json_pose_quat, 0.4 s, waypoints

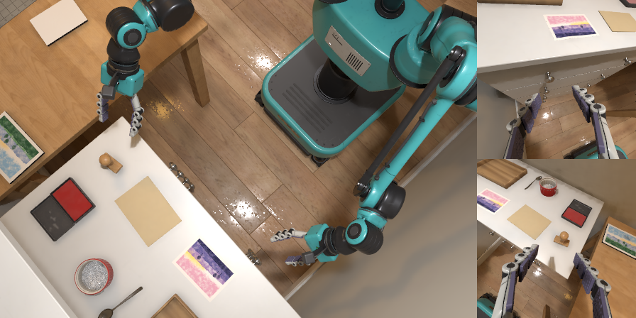R 791 -205 963, 56 25 -79, 36 -93 -3, 74. L 689 308 798, 55 -31 -77, -12 -95 30, 66. Camera 754 186 1933, -12 -13 -98, -74 67 0
{"right": {"position": [0.791, -0.205, 0.963], "rotation": [0.074, -0.930, -0.170, -0.317], "gripper": 0.074}, "left": {"position": [0.689, 0.308, 0.798], "rotation": [0.164, 0.941, -0.010, 0.296], "gripper": 0.066}}

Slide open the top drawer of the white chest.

{"right": {"position": [0.853, -0.202, 0.912], "rotation": [0.056, -0.934, -0.175, -0.305], "gripper": 0.073}, "left": {"position": [0.732, 0.301, 0.747], "rotation": [0.151, 0.947, 0.046, 0.280]}}
